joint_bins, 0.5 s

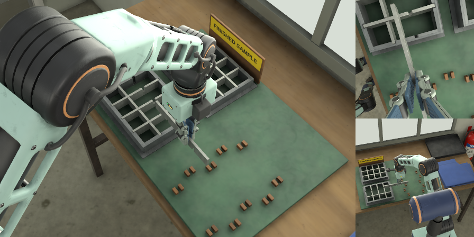R joints -4 40 13 95 -10 46 -68, 545 128 104, -1 1 -100, 100 -2 -1, 5. Torso joints 394. Base. Camera 214 -262 905, 35 45 -82, 79 -62 0

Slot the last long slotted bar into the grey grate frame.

91 156 130 80 127 146 161 0 128 128 128 128
